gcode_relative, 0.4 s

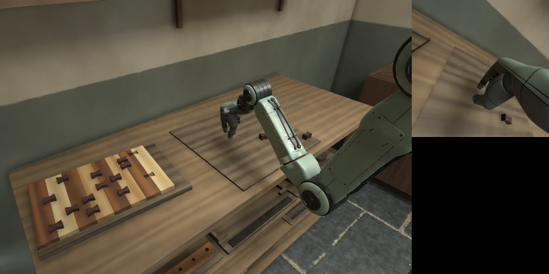R 604 -142 91, 6 -1 -100, 89 -45 6, 8, tips 20 37 148, 21 76 150, 8 53 89, -13 49 79. Base. Camera 89 557 649, 56 -61 -56, -74 -67 0

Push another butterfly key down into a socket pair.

G91 G1 X-43.7 Y-98.3 Z0.1 A-0.1 B0.4 C-1.9 S7.8
